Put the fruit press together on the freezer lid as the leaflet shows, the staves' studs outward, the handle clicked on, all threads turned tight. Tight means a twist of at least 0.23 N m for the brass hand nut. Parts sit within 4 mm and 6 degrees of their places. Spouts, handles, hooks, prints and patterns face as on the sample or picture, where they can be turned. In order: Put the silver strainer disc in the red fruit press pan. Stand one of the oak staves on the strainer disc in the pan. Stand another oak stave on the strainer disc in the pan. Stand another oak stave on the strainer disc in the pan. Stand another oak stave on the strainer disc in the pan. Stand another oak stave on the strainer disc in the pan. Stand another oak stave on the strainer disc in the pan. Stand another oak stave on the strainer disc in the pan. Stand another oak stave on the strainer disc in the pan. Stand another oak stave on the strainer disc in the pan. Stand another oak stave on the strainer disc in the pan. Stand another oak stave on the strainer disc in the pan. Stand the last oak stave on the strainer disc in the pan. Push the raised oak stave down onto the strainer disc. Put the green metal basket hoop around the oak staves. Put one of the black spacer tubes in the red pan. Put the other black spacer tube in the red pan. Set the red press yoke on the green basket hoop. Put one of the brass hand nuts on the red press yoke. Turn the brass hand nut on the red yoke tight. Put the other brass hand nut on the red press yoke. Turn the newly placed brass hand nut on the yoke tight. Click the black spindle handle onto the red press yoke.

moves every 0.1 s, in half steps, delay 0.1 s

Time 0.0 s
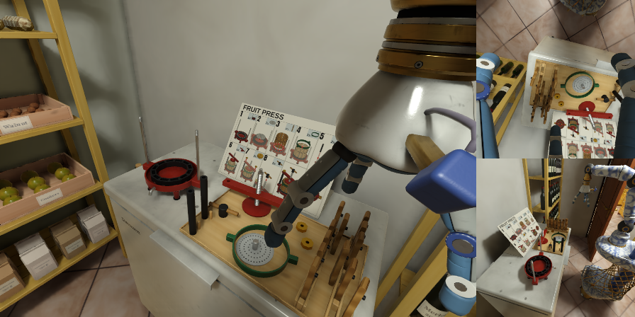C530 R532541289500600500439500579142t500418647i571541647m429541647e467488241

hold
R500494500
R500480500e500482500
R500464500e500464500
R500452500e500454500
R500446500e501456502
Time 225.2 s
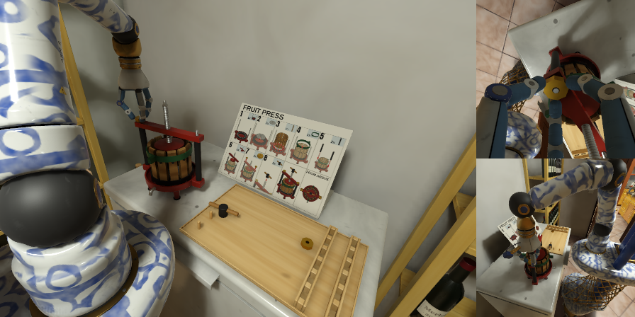C530 R422565429501600501599499514029t500478647i520511647m480511647e423482349

Rt500523487i473484481m527485482
R500498500500502500500t500528483i467480474m534482475
R500498500500512500500t500527484i467480475m533482475
R500500500500524500500t500524486i470482478m529484479
R498506501500536500500t500520488i471484479m528485479
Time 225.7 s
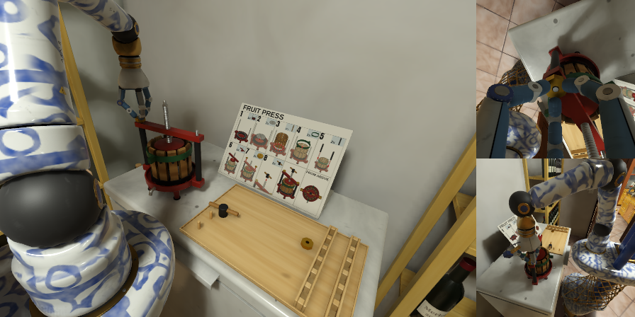C530 R422565429501600501600499506019t500484643i517508644m484508644e423482349

R498506501500542500500t500521488i470484478m529484479
R498506501498546501500t500522487i469483477m529484477e484506502
R499508503498546501500t500523486i468483475m530483476
R499508503500548500500
R501508502500546500500
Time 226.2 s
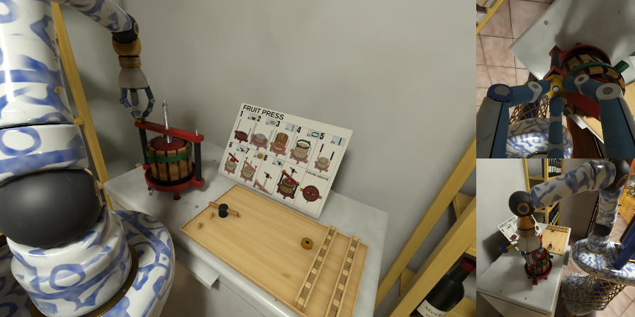C530 R422565429501600501594500467019t500484643i518507644m486510644e420482349

R500508500498542501500
R500510500498534501500
R500510500500522500500
hold
hold
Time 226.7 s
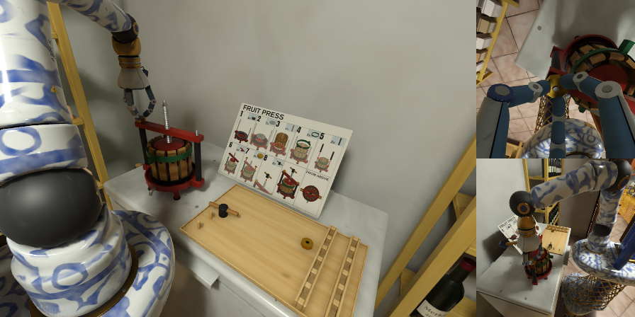C530 R422565429500600502584500446019t500484643i520504644m488512644e419482349

R501510502498516501500
R501510502498532501500
R501510502498544501500
R501510502497548499500
R500510500497546499500
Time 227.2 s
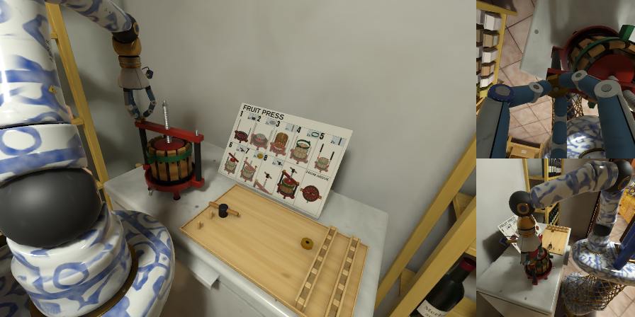C530 R422565429500600501567501426020t500485643i521501644m490516643e417483349

R502510499500540500500
R502510499500526500500
hold
hold
hold
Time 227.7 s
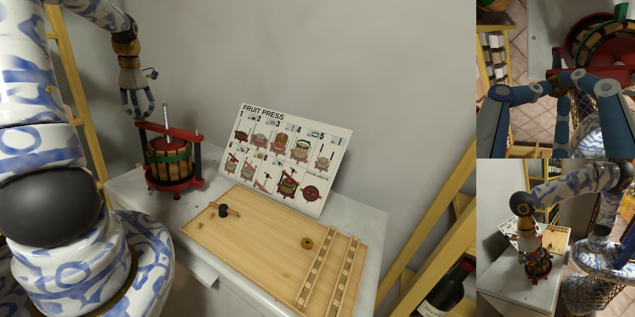C530 R421565429500600502553501415021t500485643i522499644m492517643e416483349

R504508500t500518489i467490478m522479480
R504506500t500505497i479497490m510487491
Rt500490503i498507500m492497501
Rt500484504i507513503m484502503
Rt500482505i509516504m482503504
R500506500497498499500t500484504i511514504m481500504
R500500500500484500500t500495501i502510501m492498501
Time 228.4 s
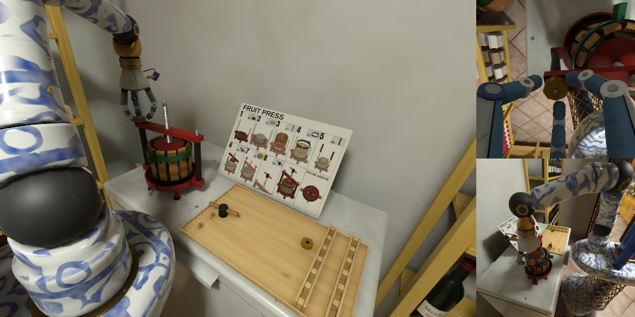C530 R422566429501600500553500415046t500468647i528512647m475518646e416484349

R502498499500462500500t500501500i498504500m498497500
R502498499500432500500
R502498499500406500500t500503500i498499500
R502498499500392500500i499499500
R502500499500388500500
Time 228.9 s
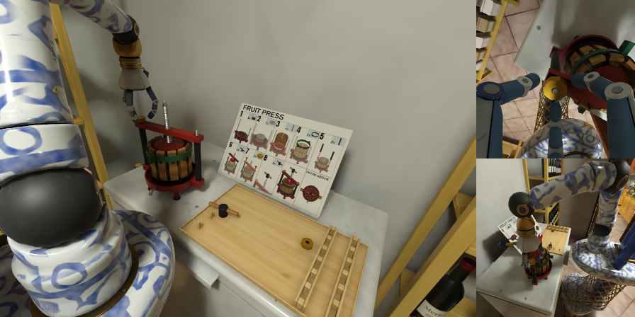C530 R422565429501600501594500465046t500469647i527516647m473515646e421482349

R502500499500388500500
R502500499500388500500
R500498500500388500500e513498501
R500498500500388500500
R500500500500390500500
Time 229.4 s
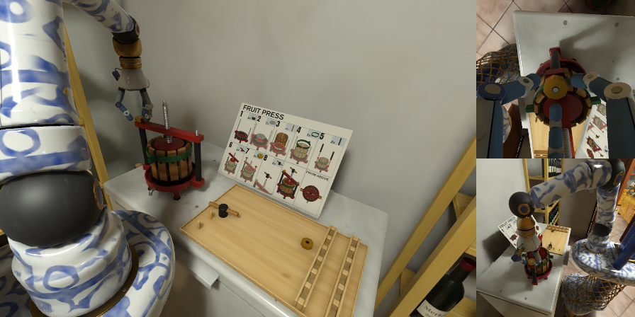C530 R422565429501600501578499563045t500470647i526515647m473515646e425481350

R500500500500396500500t500504500i497498500m502499500
R502500499500418500500t500509500i493496500m507496500
R500500500500444500500t500512500i490494500m510494500
R500500500500472500500t500506500i495497500m510495500
Rm505498500
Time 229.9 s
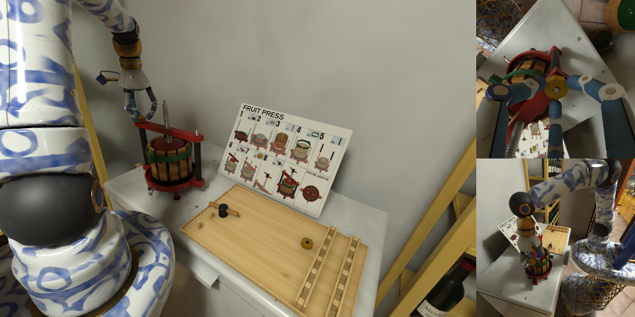C530 R422565429500600501525499597029t500478648i520512647m481511647e428481350

R500500500498498501500t500504498i497497498m501499499
R500500500498502501500t500508497i492495496m505497497
R500500500500520500500
R502500499502542499500i493495498
R500500500500572500500
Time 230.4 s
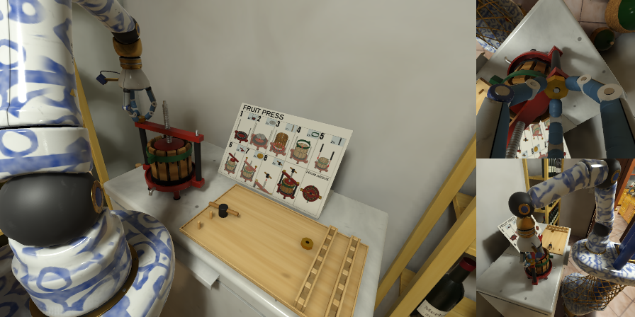C530 R422565429500600501538499593027t500479647i521511647m483511646e428481350

R501500502500598500500i491497497
R501502504500612500500t500508497i488499496m503496498
R503502501500618500500i486502496m503493498e474504499
R503502501500618500500i486506496m502489497
R503502501500614500500i486508497m500486498
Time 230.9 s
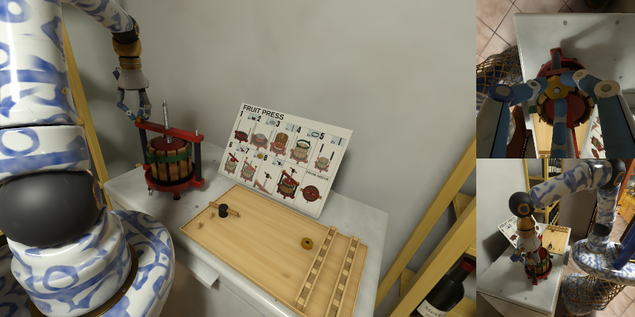C530 R422565429500600501598500522026t500480647i522504646m485515645e423482349

R504504500500590500500i488507497m501488498
R504506499499560498500
R503508497499534498500
Ri496496499m504497499
R503510501
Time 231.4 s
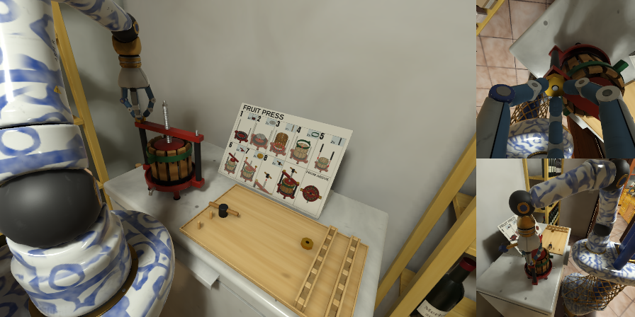C530 R422564429501600501596500473020t500481646i514511645m485508645e421482349

hold
R501510502498502501500t500506497i494494497m506498497
R501510502498512501500t500508497i492493496m509496496
R501510502500526500500t500509496i491492495m510496495
R500512500500536500500t500510496i490492495m511495495
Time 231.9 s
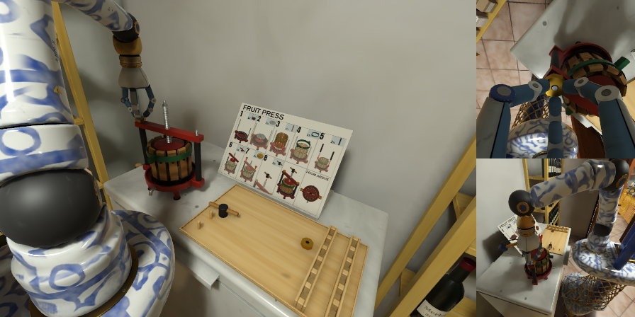C530 R422564429500600501593500464019t500483646i515510645m485509645e420482349

R501512502500544500500t500511495i488492494m511493494
R501512502497548499500i486492493m511492493
R501514502497546499500t500512495i485492492m512490493
R502514499497542499500t500512494i483492491m513489492
R502514499498534501500t500513494i482492490m514488491
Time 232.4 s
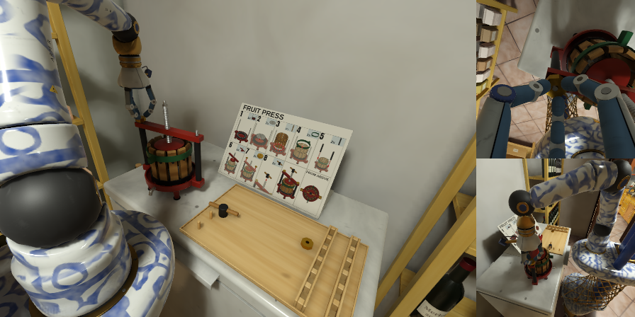C530 R422564429500600501573501432019t500484645i518506645m488512645e418483349

R502514499498520501500t500514493i480493489m514487490
R500514500499508498500i479493489m515486490
hold
hold
R503514501498516501500t500515493i478493488m515485489
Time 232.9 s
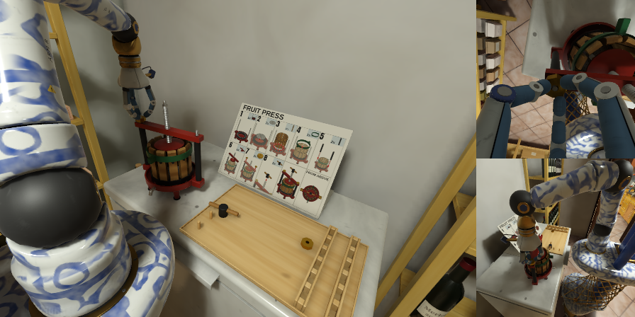C530 R422564429500600502566501425019t500484645i518505645m488513645e418483349

R503514501498532501500
R503514501497544499500
R503514501497550499500
R502514499497550499500
R504514499497542499500
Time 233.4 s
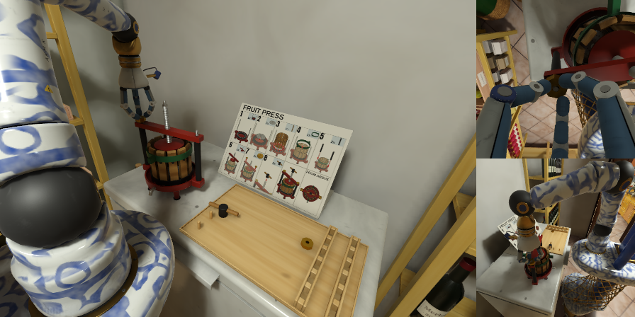C530 R422564429500600502536502407020t500485645i519502645m492518644e416483349

R502514499497526499500t500514494i478496490m510481491
hold
Rt500513494i479497491
Rt500512494i480498491m508481492
Rt500511495i482497492m508483493
R501512497t500505497i488500495m504486496
Rt500494500i499506499m493493500
Rt500486502i508511502m484498503
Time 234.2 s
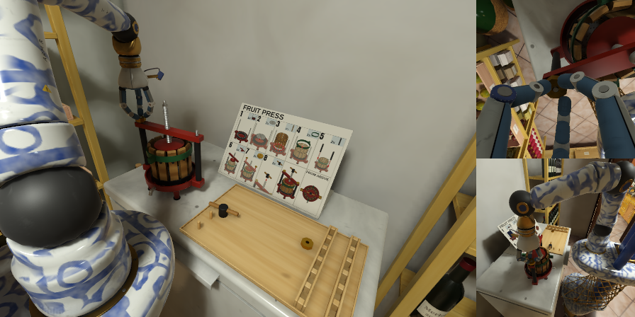C530 R422564429501600502525502403020t500484644i518501645m493518644e415484349

R502510499t500485502i510513502m481500503
Rt500484504i510512503m483502503
R501506502498498501500t500486503i504506501m491500501
R500500500500482500500t500497501m497499500
R500500500500460500500t500502500i499500500m501499500
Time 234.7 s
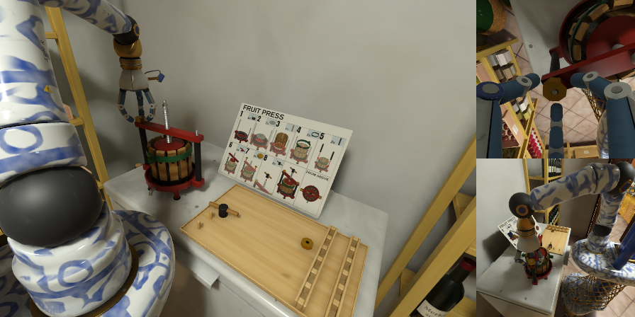C530 R422565429500600501527501404049t500466647i527516647m472516647e415484349

R500500500500430500500e509498501
R500498500500404500500
R502498499500390500500
R502498499500386500500
R500498500500386500500
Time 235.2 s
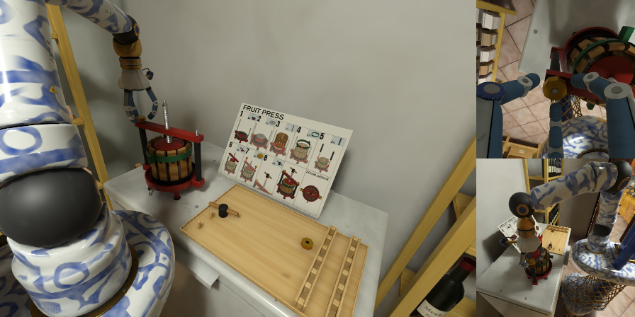C530 R422565429501600501587500450046t500469647i526516647m473516647e420483349

R499498498500392500500t500504500i498498500m503498500
R500500500500414500500t500509500i493495500m508495500
R500500500500444500500t500510500i492495500m508495500
R500500500500472500500t500509497i489494496m511494496
Rt500519491i477487487m522487487
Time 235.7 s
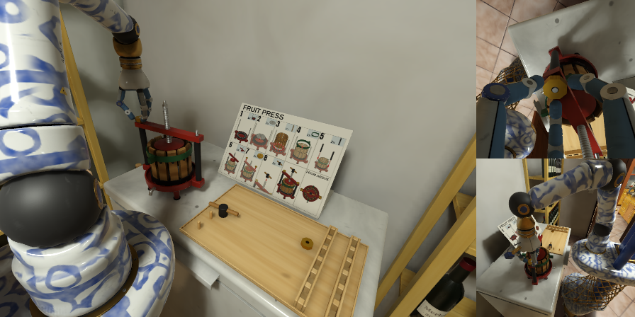C530 R422565429500600501597499523031t500476647i520512647m480512647e424482349

Rt500527484i469482477m531482477
R502500499500502500500t500529482i467480474m532481475
R502500499500512500500t500528483i468481476m531482476
R499506498498526501500t500521488i471485479m528485479
R499506498498538501500t500522487i470485478m528484478
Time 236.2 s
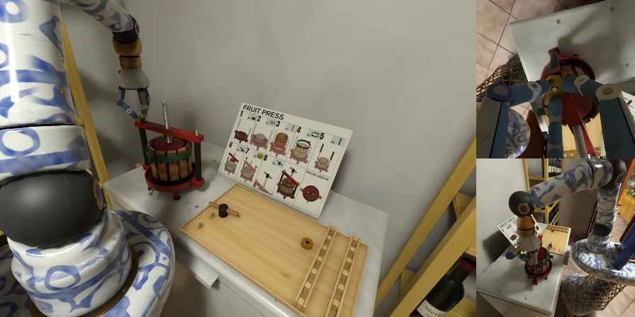C530 R422565429500600501598499519019t500483644i517508644m485508644e423482349

R500508500500544500500i468485477m528483478
R500510500500542500500t500523486i467485476m529482476
R500510500498534501500
R500510500497522499500
hold
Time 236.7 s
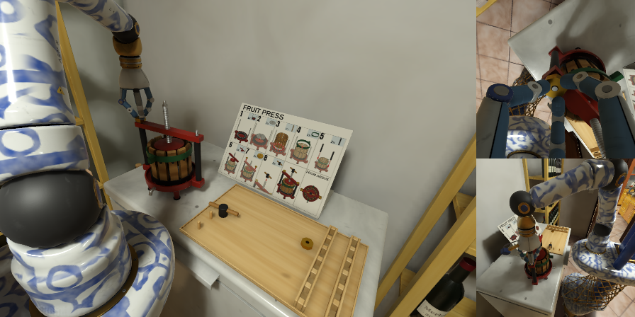C530 R422565429500600501599500488020t500483643i520503644m488512644e422482349

hold
R501510502498516501500
R501510502498530501500
R501510502500538500500
R501510502499536498500
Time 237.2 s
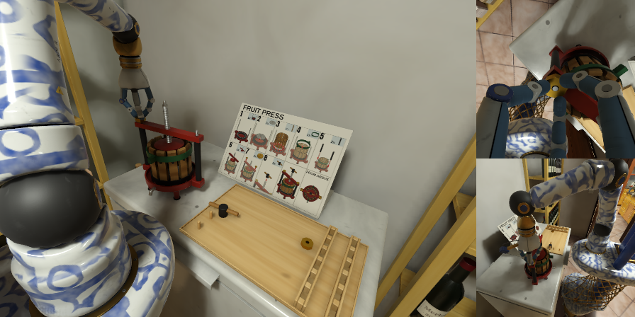C530 R422565429500600501597500475021t500484643i521502644m490514644e421482349

R501510504497524499500
R503510503497512499500
hold
hold
R504510505497516499500e488506507
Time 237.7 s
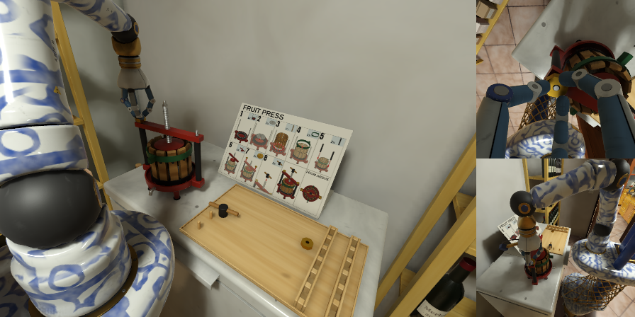C530 R422565428500600501593500463021t500484643i522501644m492516643e421482349

R504510505497524499500e485508506
R504510505499520498500
hold
hold
Rt500522487i463490476m522477478
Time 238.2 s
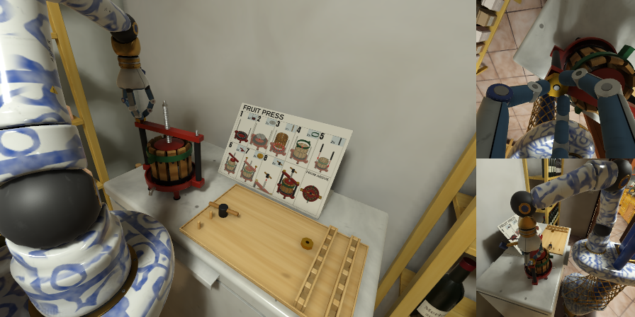C530 R422565428500600502589500454022t500484643i523500644m493516643e419482348

R504508505t500514492i470493483m515481485
Rt500499500i487503496m499491498
Rt500487503i502511502m484500503
Rt500485504i507514503m481501504
R501508502498500501500t500484505i511514504m481503504
R499508503498486501500t500484505i506509502m490501502
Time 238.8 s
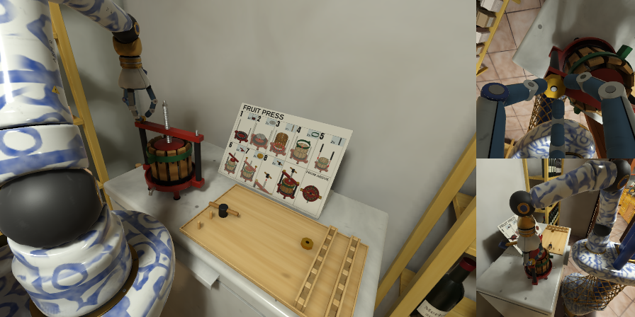C530 R422565429500600501589500454041t500471646i526512647m476516646e420483349

R500502500499464498500t500495501i501504500m497499500
R501498497499432498500t500502499i499500499
R502498499500406500500t500504499
R501498502500394500500
R500498500500390500500m501500500
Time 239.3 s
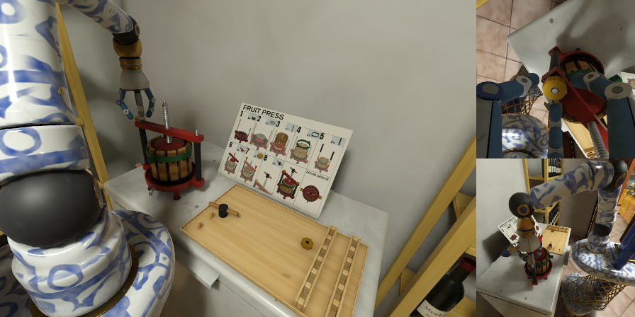C530 R422566429501600501598499517046t500469647i526515646m473515647e423482350

R500498500500388500500t500501500
R500500500500388500500
R500500500500388500500
R502498499500386500500
R502498499498388501500
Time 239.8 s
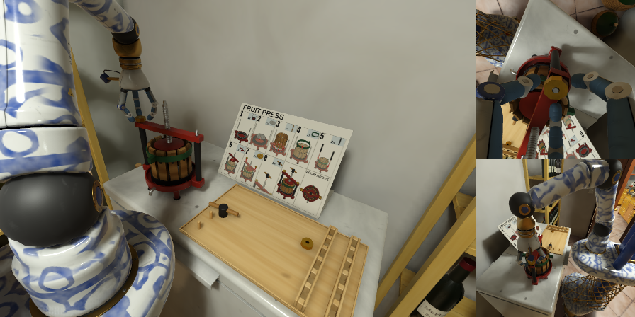C530 R422565429501600501535499594045t500470647i526515646m474515647e428481350

R500500500498396501500t500503500i498499500m502499500
R500502500500418500500t500509500i494496500m507496500
R500500500500444500500t500512500i491495501m510494500
R499498498500472500500t500505500i491495500
R500500500t500503500i496498500m504497500
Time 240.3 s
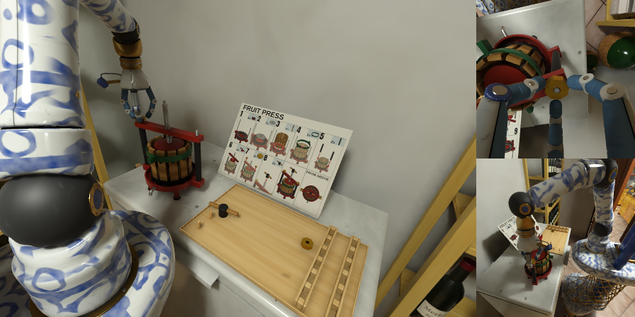C530 R422565429500600501472500596029t500478647i520512647m481511647e431481350

Rt500504498i497498498m502499498
R502500499500504500500t500509497i493495496m507496496
R500500500500520500500t500512495i488492494m512494494e489500500
R500500500500542500500t500512495i487492493m513493494
R500502500500572500500i486493493m511492494
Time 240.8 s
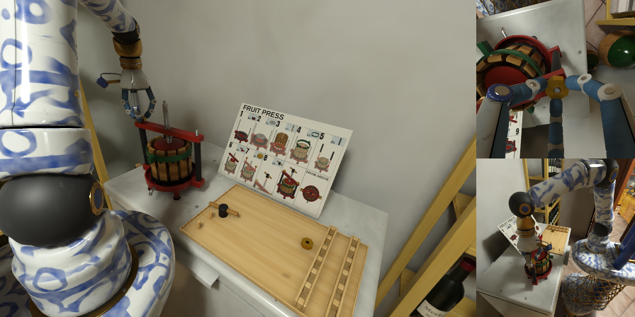C530 R422565429500600501486500599027t500479647i521510646m483512646e430481350

R500502500500598500500m510491495
R500502500500612500500i484498494m508489495
R501502502500618500500i482503495m505485495
R501502502500616500500i480508495m503481495
R500502504500612500500t501509496i480511496m499480496
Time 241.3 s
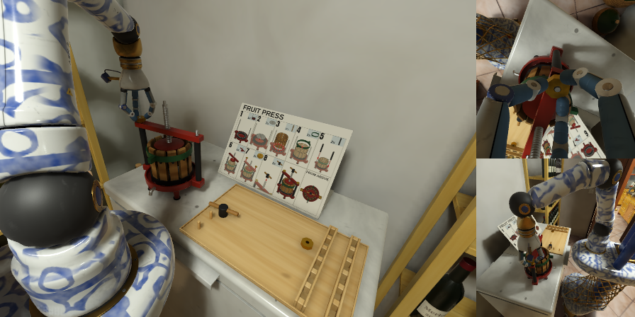C530 R422565428500600501574500567022t500481646i522503645m488512644e426481350

R500508504500590500500t500505498i490504498m500495499
R500510500500562500500i493500498m504495498
R501510502499532498500t500504499i495494498m507498498
Rt500505498i492495497m507497497
R501510502500502500500t500506498i491494496m508496496
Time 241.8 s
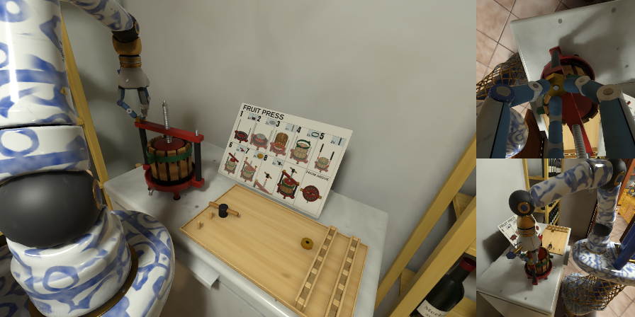C530 R422564429500600501597499525019t500483645i517510645m486508645e424482349

hold
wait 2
Rt500502499i495497498m503498498
R501508502t500493501i503502500m495503500
Rt500487502i509505502m489507502
Rt500486502i510506502m488507502
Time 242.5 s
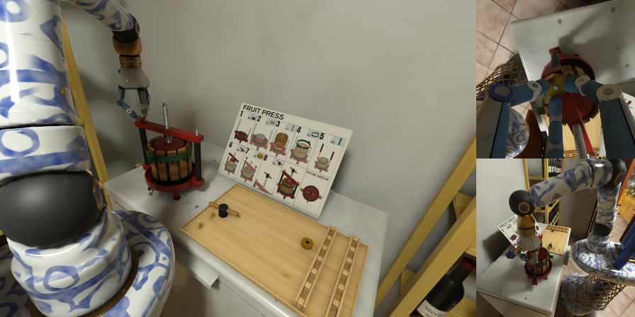C530 R422564429500600501597500525024t500482644i519511645m482510645e424481349

R498506501499496498500t500484503i509505502
R498502501499480498500t500492501i504502500
R501500502500460500500t500499500i501501500
R503500503500430500500t500502500e505500502
R503500503500402500500
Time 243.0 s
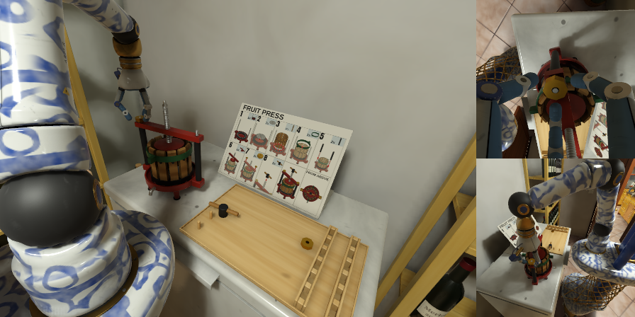C530 R423565429501600501586499551046t500468647i526515646m474515646e425482350

R499500503500388500500
R501500502500388500500
R501500502500386500500
R500500500500392500500t500503500i498499500m502499500
R500498500500416500500t500508500i493496500m507496500
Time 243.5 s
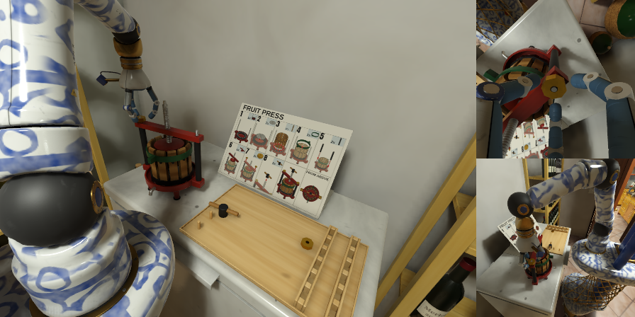C530 R422565430500600501501499600044t500470647i526515646m474515646e429481351

R502498499500442500500t500512500i490494500m510494500
R499500498500470500500t500501500i498499500m502499500
Rt500503498i496498498m504498498
Rt500506496i492494495m507496496
R501500502498504501500t500506497i493495496m506497496
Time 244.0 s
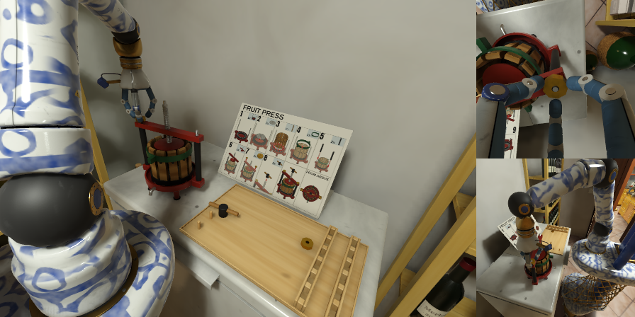C530 R422565430500600501475499597029t500476646i520512646m482510645e431481351

R501500502500520500500t500504499i496497498m502499499
R500500500500540500500t500505499i495497499m502499500
R500500500500572500500t500507498i493497498m502498500
R501500502500600500500t500508498i490497497m503497499
R501502502500614500500t500508497i487498495m505495497
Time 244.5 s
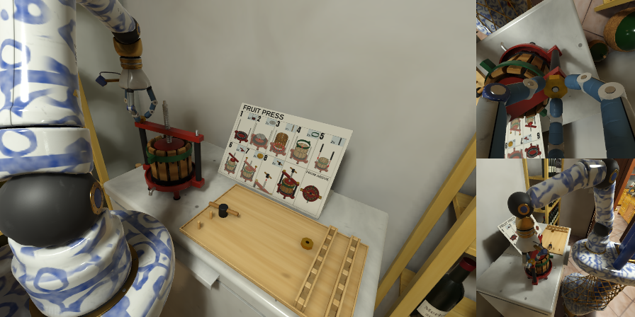C530 R422565429501600500523500597027t500477646i521509646m484511645e429481351

R501502502500616500500t500509497i487499495m505493497e475504496
R499502503500616500500t500509496
R498504505502614499500t500504499i492505499m496496501
R501508502500590500500i497501500m499499500
R500508500500562500500t500500501i500498500m501498499
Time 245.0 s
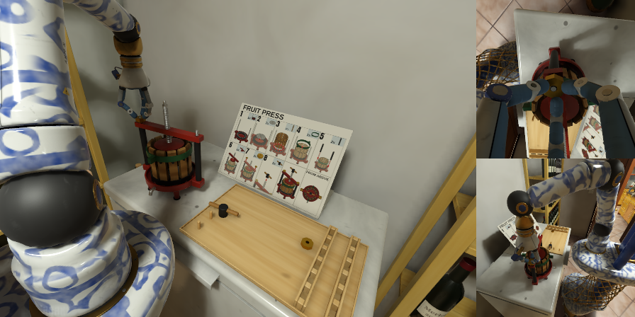C530 R423564429500600500593500536019t500482644i514511644m484508644e424482350

R500510504500532500500t500501500i499496499m503499499
Rt500502499i497496498m504498498
Rt500503499i496496498m505497498
Rt500504499i494496497m506496497
R499510503499504498500t500505498i493495496m507496496
R499510503499518498500t500506498m508495496
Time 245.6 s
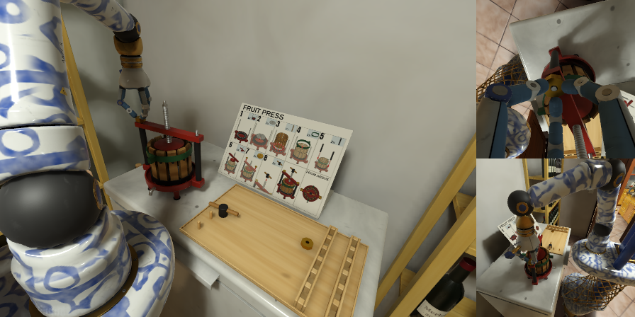C530 R422564429500600500597500523019t500482644i514509644m485509644e423482350

R500510504500532500500i491494495m509494495
R501510504502544499500t500507498i490494495m510493495
R499512503501550497500t500508497i489494494m511492494
R499512503499550498500t500509496i487495493m511491493
R501512502500544500500t500509496i486495493m512489493
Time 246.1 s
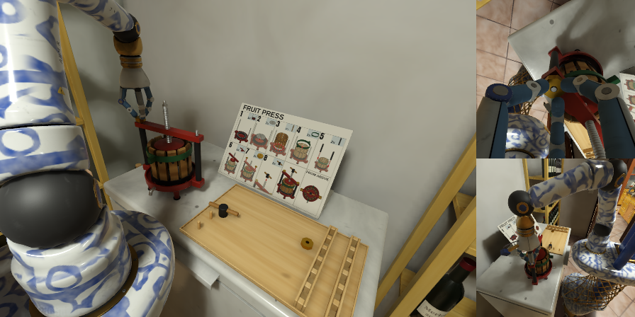C530 R422564429500600501599500489019t500483644i516506644m487513644e422482350

R501512502500526500500t500509496i484495492m512487492
Rt500510495m513486491
Rt500511495i482495491m513485491
Rt500512495i481495490m514485490
R500512504499504498500t500513494i480494489m515484489
R500512504499518498500i479493488m516484488
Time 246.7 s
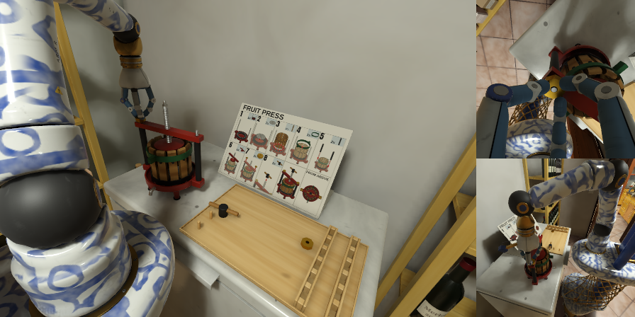C530 R422564429500600501597500475019t500483643i517504644m488514644e421482350

R500512504498532501500t500514493i478493487m516483487
R501512504498538501500i477493487m517482487
R501512504499536498500t500515492i476493486m517480486
R501512502499524498500t500516491i476493485m518479485
Rt500517491i475492485m518478484
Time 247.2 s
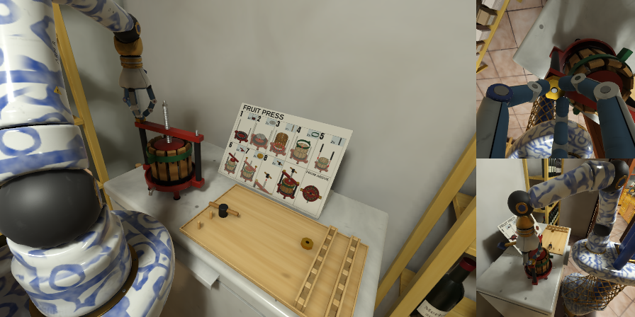C530 R422565429500600501587500451019t500484643i517503643m490518643e420483350

Ri474492484m519477484
Rt500518490i473492483m519477483
R501510502m520478483
R501504502t500511495i481496490m514482489
R501500502t500496500i497505499m498492498
R501498502t500486503i509512503m485499503
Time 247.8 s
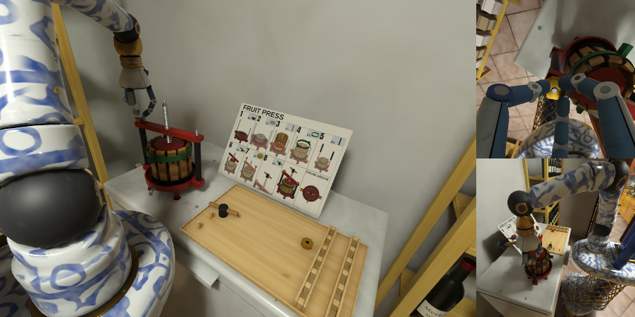C530 R422564429500600500586500449019t500483643i516504643m490517643e420483350

Rt500484504i514512504m482501504
Rt500487503i514510504m482503503
Rt500495501i506505501m490501501
Ri501502500m497499500
hold
